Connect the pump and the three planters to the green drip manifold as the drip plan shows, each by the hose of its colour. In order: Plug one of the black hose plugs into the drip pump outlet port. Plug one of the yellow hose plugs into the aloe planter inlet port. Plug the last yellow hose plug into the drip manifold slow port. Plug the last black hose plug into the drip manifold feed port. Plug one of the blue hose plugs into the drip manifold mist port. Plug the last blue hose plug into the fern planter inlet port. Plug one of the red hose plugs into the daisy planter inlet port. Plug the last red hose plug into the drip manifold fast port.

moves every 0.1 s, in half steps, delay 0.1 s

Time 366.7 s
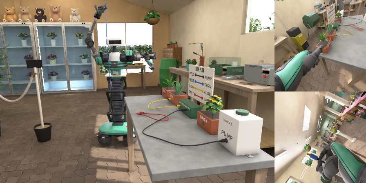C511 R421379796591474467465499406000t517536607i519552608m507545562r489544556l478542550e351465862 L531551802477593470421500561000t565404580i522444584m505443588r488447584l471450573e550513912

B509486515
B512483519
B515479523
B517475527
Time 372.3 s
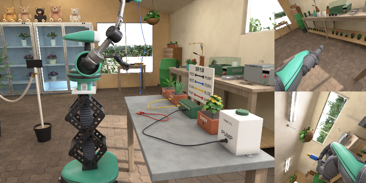C511 R505379693510474596599499490000t517536608i519551608m507545562r489544556l478542550e458465609 L472551798534593485461500408000t565404580i522444584m505443588r488447584l471450573e360513790

hold
hold
hold
hold
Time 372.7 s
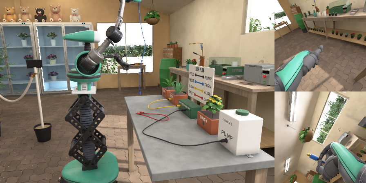C511 R505379693510474596599499490000t517536608i519551608m507545562r489544556l478542550e458465609 L472551798534593485461500408000t565404580i522444584m505443588r488447584l471450573e360513790

hold
hold
hold
hold
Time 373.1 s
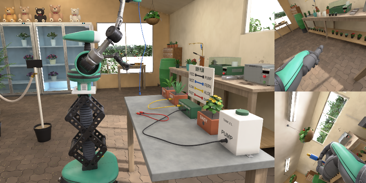C511 R505379693510474596599499490000t517536608i519551608m507545562r489544556l478542550e458465609 L472551798534593485461500408000t565404580i522444584m505443588r488447584l471450573e360513790

hold
hold
hold
hold
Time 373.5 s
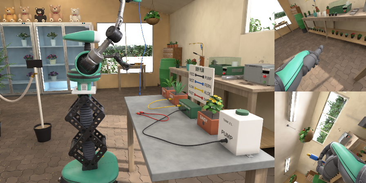C511 R505379693510474596599499490000t517536608i519551608m507545562r489544556l478542550e458465609 L472551798534593485461500408000t565404580i522444584m505443588r488447584l471450573e360513790

hold
hold
hold
hold
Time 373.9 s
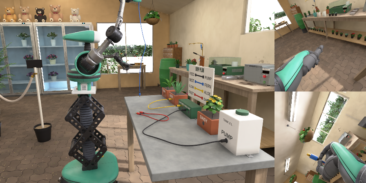C511 R505379693510474596599499490000t517536608i519551608m507545562r489544556l478542550e458465609 L472551798534593485461500408000t565404580i522444584m505443588r488447584l471450573e360513790

hold
hold
hold
hold
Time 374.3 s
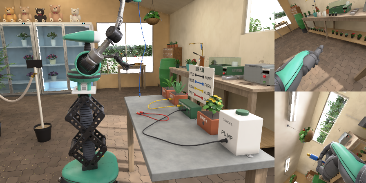C511 R505379693510474596599499490000t517536608i519551608m507545562r489544556l478542550e458465609 L472551798534593485461500408000t565404580i522444584m505443588r488447584l471450573e360513790

hold
hold
hold
hold
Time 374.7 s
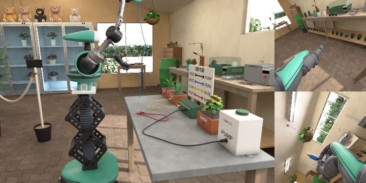C511 R505379693510474596599499490000t517536608i519551608m507545562r489544556l478542550e458465609 L472551798534593485461500408000t565404580i522444584m505443588r488447584l471450573e360513790

hold
hold
hold
hold
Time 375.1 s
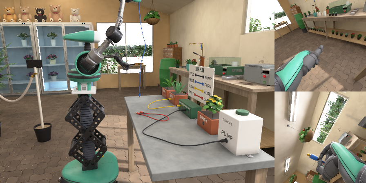C511 R505379693510474596599499490000t517536608i519551608m507545562r489544556l478542550e458465609 L472551798534593485461500408000t565404580i522444584m505443588r488447584l471450573e360513790

hold
hold
hold
hold
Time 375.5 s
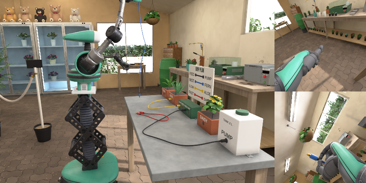C511 R505379693510474596599499490000t517536608i519551608m507545562r489544556l478542550e458465609 L472551798534593485461500408000t565404580i522444584m505443588r488447584l471450573e360513790

hold
hold
hold
hold
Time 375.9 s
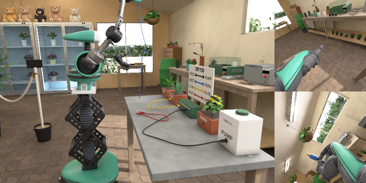C511 R505379693510474596599499490000t517536608i519551608m507545562r489544556l478542550e458465609 L472551798534593485461500408000t565404580i522444584m505443588r488447584l471450573e360513790

hold
hold
hold
hold
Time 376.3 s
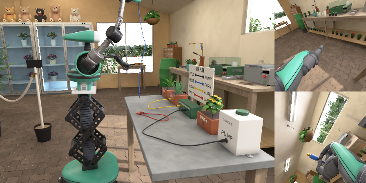C511 R505379693510474596599499490000t517536608i519551608m507545562r489544556l478542550e458465609 L472551798534593485461500408000t565404580i522444584m505443588r488447584l471450573e360513790

hold
hold
hold
hold
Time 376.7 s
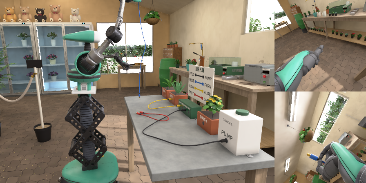C511 R505379693510474596599499490000t517536608i519551608m507545562r489544556l478542550e458465609 L472551798534593485461500408000t565404580i522444584m505443588r488447584l471450573e360513790

hold
hold
hold
hold
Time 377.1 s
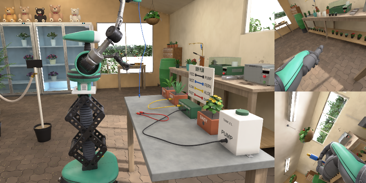C511 R505379693510474596599499490000t517536608i519551608m507545562r489544556l478542550e458465609 L472551798534593485461500408000t565404580i522444584m505443588r488447584l471450573e360513790

hold
hold
hold
hold
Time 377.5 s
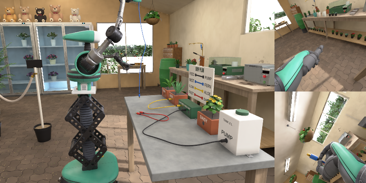C511 R505379693510474596599499490000t517536608i519551608m507545562r489544556l478542550e458465609 L472551798534593485461500408000t565404580i522444584m505443588r488447584l471450573e360513790

hold
R517506514504502500500
R537512534509502501500
R557522556511502500500
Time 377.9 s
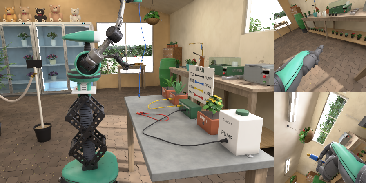C511 R508380696511472595599500489000t517536608i519551608m507545562r489544556l478542550e458466612 L472551798534593485461500408000t565404580i522444584m505443588r488447584l471450573e360513790

R564530568515500500500
R558536569517500499500
R541540561514500498500
R518540547510502498500
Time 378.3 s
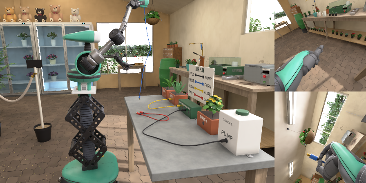C511 R520387709511462592599500489000t517536608i519551608m507545562r489544556l478542550e462471621 L472551798534593485461500408000t565404580i522444584m505443588r488447584l471450573e360513790

R495542539508500499500e516520497
R472544532508496499500
R455550528506494499500t504523484i505480484
R439554524504492500500t503520487i504483487
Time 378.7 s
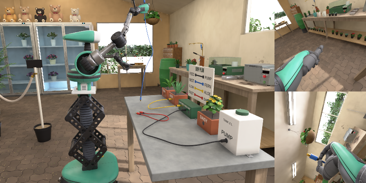C511 R516396716509457590600500490000t517536608i519551608m507545562r489544556l478542550e466476619 L472551798534593485461500408000t565404580i522444584m505443588r488447584l471450573e360513790

R427558523504490500500t504522485i505481485
R418560518504486500500t504524483i505479483e535562491
R414562513503486501500t504525482i505478482e537574504
R417562509502486499500e533580510
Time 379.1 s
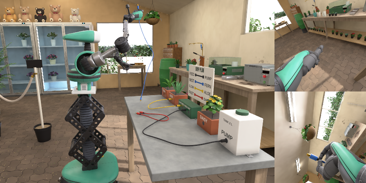C511 R497411721501454589600501499000t517536608i519551608m507545562r489544556l478542550e473488616 L472551798534593485461500408000t565404580i522444584m505443588r488447584l471450573e360513790

R421564508504486498500e525570507
R433564505502484499500e519564505
R442564503502486499500e516570506
R460564498500486500500e513568501
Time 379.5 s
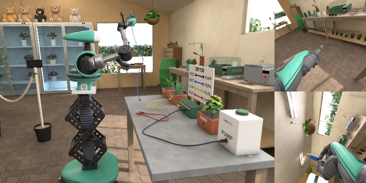C511 R484422721493453588600500508000t517536608i519551608m507545562r489544556l478542550e478502617 L472551798534593485461500408000t565404580i522444584m505443588r488447584l471450573e360513790

R475566493500488500500e511576500
R485562480499488498500e508586492
R491566469499488498500e502600495
R496566454500488500500e495604483
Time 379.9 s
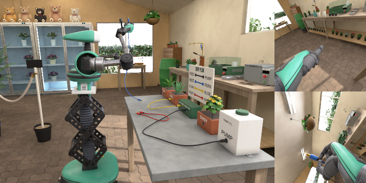C511 R479438717484453587598500518000t517536608i519551608m507545562r489544556l478542550e479520616 L472551798534593485461500408000t565404580i522444584m505443588r488447584l471450573e360513790

R499568446500488500500e488606472
R501566436499488498500e481598456
R504566429499488498500e476582430
R506564423499488498500e470562404
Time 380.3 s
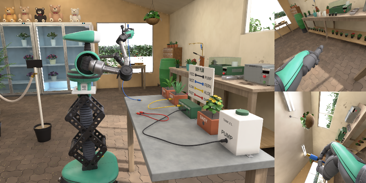C511 R479450705478453585597500525000t517536608i519551608m507545562r489544556l478542550e476539607 L472551798534593485461500408000t565404580i522444584m505443588r488447584l471450573e360513790

R506566423500490500500e462550390
R508566423500492500500
R509566424499492498500
R511564430
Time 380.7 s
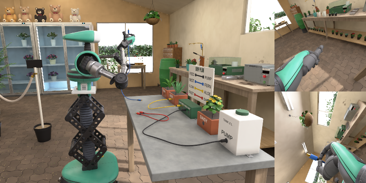C511 R481465687472453584595501532000t517536608i519551608m507545562r489544556l478542550e466549584 L472551798534593485461500408000t565404580i522444584m505443588r488447584l471450573e360513790

R513564434499496498500
R513564438
R516564441499498498500
R517562443
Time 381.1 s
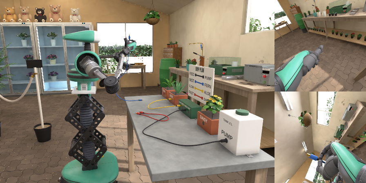C511 R484478674471453584595500533000t517536608i519551608m507545562r489544556l478542550e450549563 L472551798534593485461500408000t565404580i522444584m505443588r488447584l471450573e360513790

R519562442
R520560441497500499500
R523560442
R525560441497498499500
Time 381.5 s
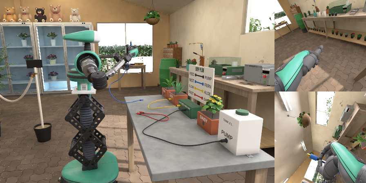C511 R487489663472454584595501532000t517536608i519551608m507545562r489544556l478542550e434534547 L472551798534593485461500408000t565404580i522444584m505443588r488447584l471450573e360513790

R528562442497498499500
R529560442497500497500
R533560440
R535558439497500499500
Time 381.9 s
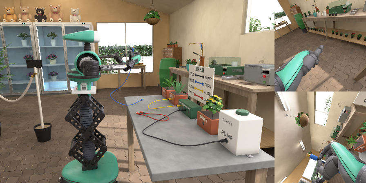C511 R493502651471456585595501532000t517536608i519551608m507545562r489544556l478542550e428515542 L472551798534593485461500408000t565404580i522444584m505443588r488447584l471450573e360513790

R536556441497500499500
R531546450497502499500e501484502
R524534464499502498500e503494501
R511518480e503500501
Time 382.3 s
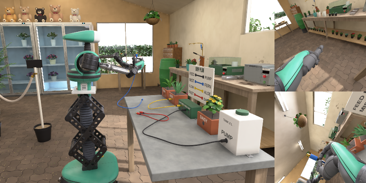C511 R499513641472458586595501531000t517536608i519551608m507545562r489544556l478542550e427510543 L472551798534593485461500408000t565404580i522444584m505443588r488447584l471450573e360513790

Rt503521485i504481485
Rt503517489i503485489m500500499r500500499
Rt502513492i502488492
hold
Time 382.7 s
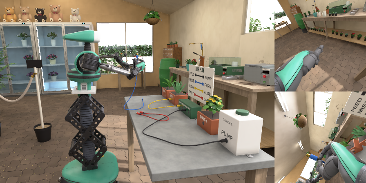C511 R499513641472457586595500531000t517536608i519551608m507545561r490543555l478542550e427510543 L472551798534593485461500408000t565404580i522444584m505443588r488447584l471450573e360513790

Rm500500501
R503498501
R503498501
hold
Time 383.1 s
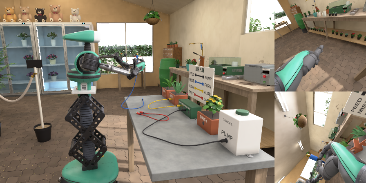C511 R500513641472457586595500531000t517536608i520551608m507545562r490543555l478542550e428511542 L472551798534593485461500408000t565404580i522444584m505443588r488447584l471450573e360513790

hold
hold
hold
hold
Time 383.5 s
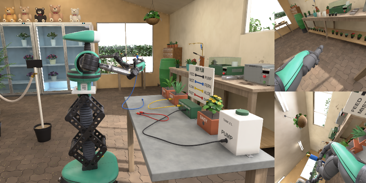C511 R500513641472457586595500531000t517536608i520551608m507545562r490543555l478542550e428511542 L472551798534593485461500408000t565404580i522444584m505443588r488447584l471450573e360513790

hold
hold
hold
hold
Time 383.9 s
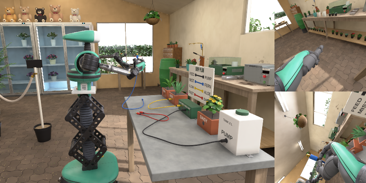C511 R500513641472457586595500531000t517536608i520551608m507545562r490543555l478542550e428511542 L472551798534593485461500408000t565404580i522444584m505443588r488447584l471450573e360513790

hold
R482500499500494500500
R462500499500488500500
R439502496500482500500
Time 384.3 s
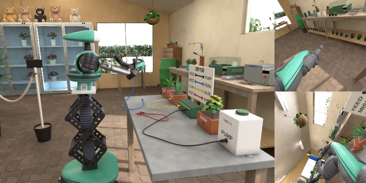C511 R495513640467457584593500536000t517536608i520551608m507545562r490543555l478542550e427506543 L472551798534593485461500408000t565404580i522444584m505443588r488447584l471450573e360513790

R423502494500478500500t502515491i502487491r500500501l500500501
R419504489500478500500t503517490i503485489
R421506488500478500500t503519488i503483487
R425508487499480498500t504521486i504482486
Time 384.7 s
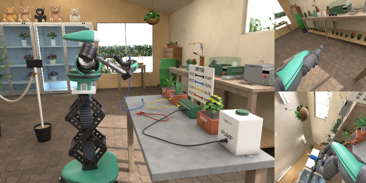C511 R478514638456457579587501549000t516536608i519551608m507545562r490543556l478542551e423492545 L472551798534593485461500408000t565404580i522444584m505443588r488447584l471450573e360513790

R429508487499482498500t504523484i505480484
R432510483500484500500t504525482i505478482
R435510480500488500500t505525482
R437512464502490499500
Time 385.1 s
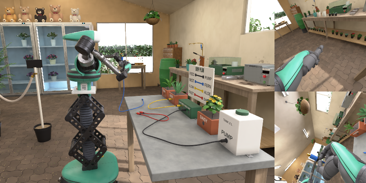C511 R464516634449458575583501556000t516536608i519551609m507545562r490543556l478542551e419483548 L472551798534593485461500408000t565404580i522444584m505443588r488447584l471450573e360513790

R440516447502490499500
R449518433500492500500
R461518425500494500500
R482518427
